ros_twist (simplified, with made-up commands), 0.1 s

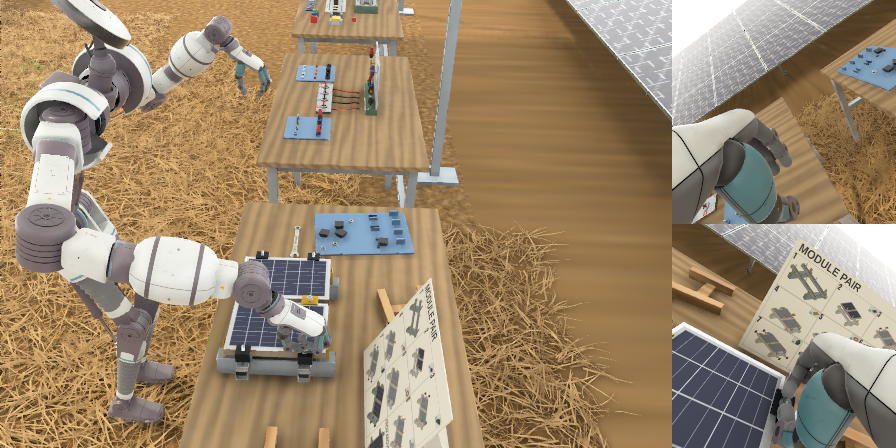R 727 -655 112, 0 1 -100, 100 -8 0, 0, tips 23 42 133, 27 72 136, 9 53 85. L 444 524 290, 0 1 -100, -100 0 0, 40, tips 21 -28 153, 33 -89 155, 9 -88 155. Base. Camera 807 -1739 1232, -1 83 -56, 100 3 2

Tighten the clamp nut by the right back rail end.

right_twist: {linear: {x: -0.001, y: -0.001, z: 0.003}, angular: {x: -0.06, y: -0.01, z: -1.02}}
right_gripper: {position: 0.001}
right_thumb: {thumb_x: 0.000, thumb_y: 0.000, thumb_z: 0.000}
right_index: {index_x: 0.000, index_y: 0.000, index_z: 0.000}
right_middle: {middle_x: 0.000, middle_y: 0.000, middle_z: 0.000}
left_twist: {linear: {x: 0.000, y: 0.000, z: 0.000}, angular: {x: 0.00, y: 0.00, z: 0.00}}
left_gripper: {position: 0.040}
left_thumb: {thumb_x: 0.000, thumb_y: 0.000, thumb_z: 0.000}
left_index: {index_x: 0.000, index_y: 0.000, index_z: 0.000}
left_middle: {middle_x: 0.000, middle_y: 0.000, middle_z: 0.000}
cmd_vel: {linear: {x: 0.000, y: 0.000}, angular: {z: 0.00}}
